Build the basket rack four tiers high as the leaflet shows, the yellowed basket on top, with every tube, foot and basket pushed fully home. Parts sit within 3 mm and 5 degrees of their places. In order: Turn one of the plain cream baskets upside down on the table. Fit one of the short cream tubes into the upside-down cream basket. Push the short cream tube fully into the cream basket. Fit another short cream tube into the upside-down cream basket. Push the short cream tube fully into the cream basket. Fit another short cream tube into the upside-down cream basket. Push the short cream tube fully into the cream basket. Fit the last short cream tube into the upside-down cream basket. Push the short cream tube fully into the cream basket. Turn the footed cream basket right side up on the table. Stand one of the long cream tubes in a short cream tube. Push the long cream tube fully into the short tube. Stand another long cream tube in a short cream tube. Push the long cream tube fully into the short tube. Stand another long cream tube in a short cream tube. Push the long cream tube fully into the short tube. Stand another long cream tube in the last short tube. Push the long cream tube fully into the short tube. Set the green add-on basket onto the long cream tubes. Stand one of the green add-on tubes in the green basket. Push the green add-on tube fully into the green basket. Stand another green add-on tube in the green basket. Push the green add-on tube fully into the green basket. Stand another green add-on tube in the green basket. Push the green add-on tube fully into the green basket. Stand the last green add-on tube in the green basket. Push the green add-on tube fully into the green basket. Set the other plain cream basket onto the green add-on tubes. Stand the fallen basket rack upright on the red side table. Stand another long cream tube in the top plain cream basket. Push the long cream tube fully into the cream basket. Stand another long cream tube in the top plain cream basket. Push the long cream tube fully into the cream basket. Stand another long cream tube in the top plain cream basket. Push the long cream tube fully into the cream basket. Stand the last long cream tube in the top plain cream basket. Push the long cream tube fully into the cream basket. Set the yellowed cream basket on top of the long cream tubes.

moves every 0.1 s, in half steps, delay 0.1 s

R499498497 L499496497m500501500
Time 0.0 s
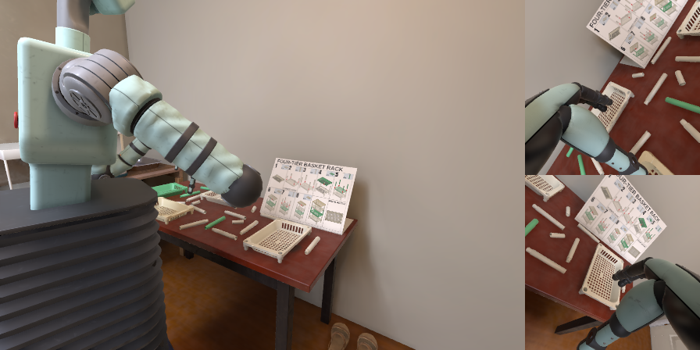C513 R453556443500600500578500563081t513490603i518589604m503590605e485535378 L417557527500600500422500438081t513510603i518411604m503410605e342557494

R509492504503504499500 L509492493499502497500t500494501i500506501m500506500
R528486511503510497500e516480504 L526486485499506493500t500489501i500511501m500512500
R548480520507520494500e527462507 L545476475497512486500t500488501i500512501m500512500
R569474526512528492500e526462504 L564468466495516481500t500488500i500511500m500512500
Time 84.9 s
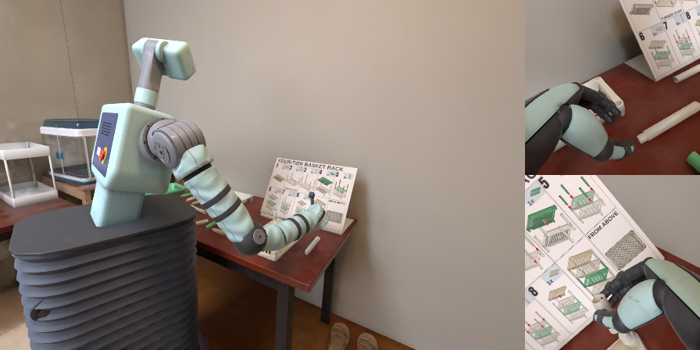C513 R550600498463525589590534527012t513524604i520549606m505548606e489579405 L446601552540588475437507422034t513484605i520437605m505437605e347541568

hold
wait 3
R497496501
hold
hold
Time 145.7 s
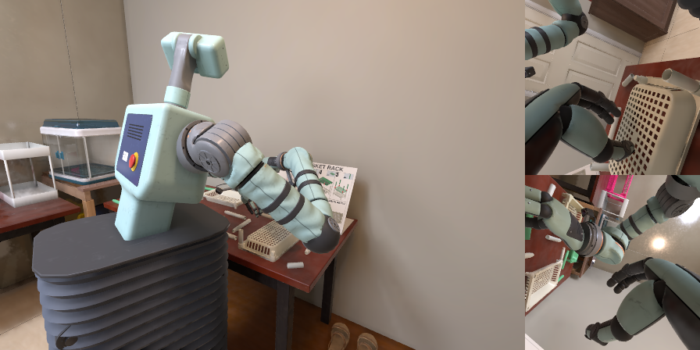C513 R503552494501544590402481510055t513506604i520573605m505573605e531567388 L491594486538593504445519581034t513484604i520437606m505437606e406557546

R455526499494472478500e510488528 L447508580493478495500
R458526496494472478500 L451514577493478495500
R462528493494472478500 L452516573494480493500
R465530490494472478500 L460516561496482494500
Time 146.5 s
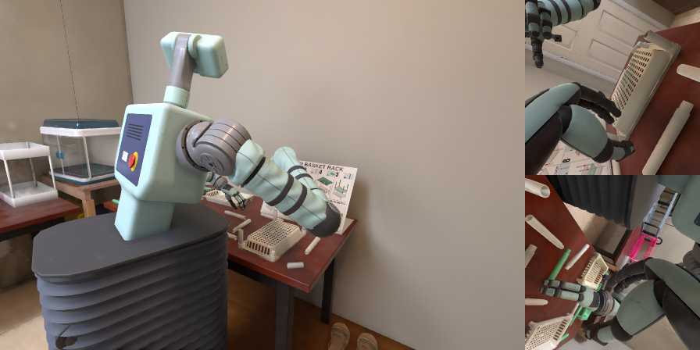C513 R487565492481553583405511471055t513506604i520573605m505573605e535562398 L474599512542590506428530563034t513484604i520437606m505437606e375544548

hold
hold
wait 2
R499496497 L502496494
hold
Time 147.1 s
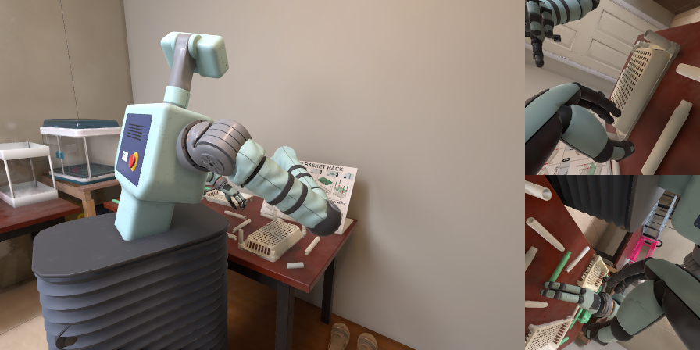C513 R487565491480554582405511470055t513506604i520573605m505573605e535561399 L474599512542590506428529563034t513484604i520437606m505437606e374543548

hold
hold
R491512490498488490500
R484530481497476481500
R484536476495472481500
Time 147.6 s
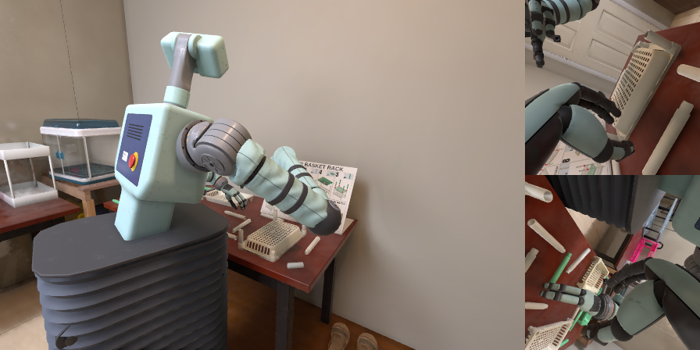C513 R486566491479555581407514467055t513506604i520573605m505573605e535561399 L475599512542590506428529563034t513484604i520437606m505437606e375544548

R487536473493470480500
R493536471491470479500
R497536471491470479500
R502536468493470480500
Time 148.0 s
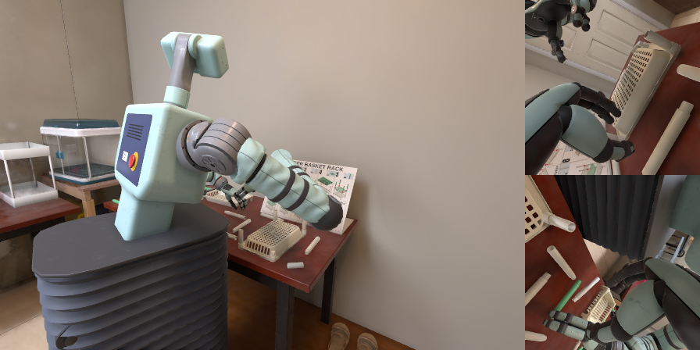C513 R483575485471562573420525446055t513506604i520573605m505573605e537558401 L475599512542590506428529563034t513484604i520437606m505437606e375544548

R507536466492470482500
R513536464491470481500
R518536462489470480500
R523534460489472480500
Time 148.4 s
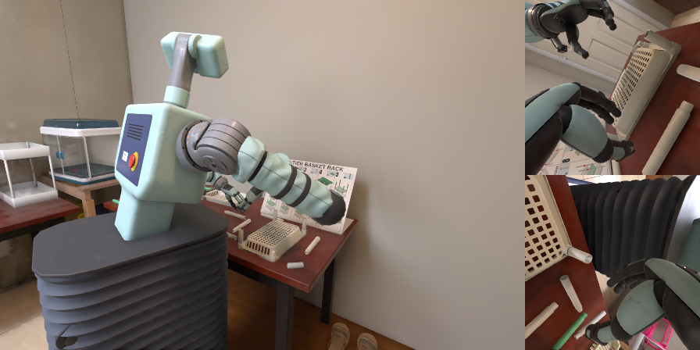C513 R485584477465571562439532428055t513506604i520573605m505573605e539555402 L475599512542590506428529563034t513484604i520437606m505437606e375544548

R528532458488472482500
R534530455488470482500
R541530454485470483500
R546526452485470483500
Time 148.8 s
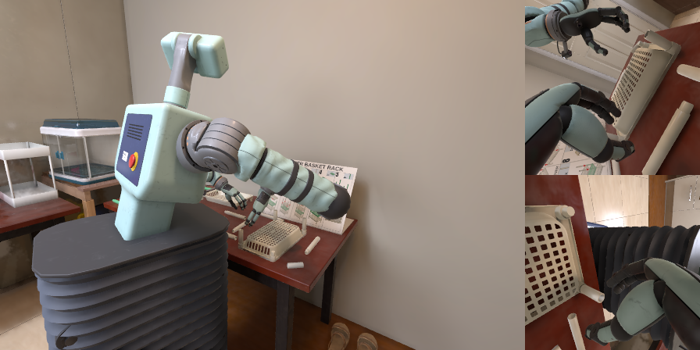C513 R491593468463580547461533414055t513506604i520573605m505573605e541551402 L475599512542590506428529563034t513484604i520437606m505437606e375544548

R551522450485472483500
R558520448483472484500
R563516446480472485500
R567510443478474485500
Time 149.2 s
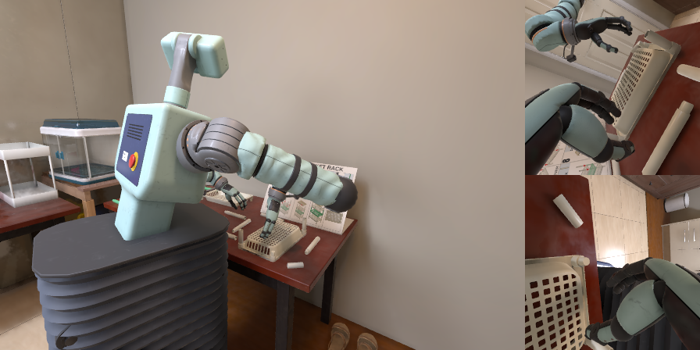C513 R503599457465589529485526404055t513506604i520573605m505573605e544545400 L475599512542590506428529563034t513484604i520437606m505437606e375544548

R571506443477476486500
R572506445479478489500
R566508449480480490500
R554516459484484491500e501498492
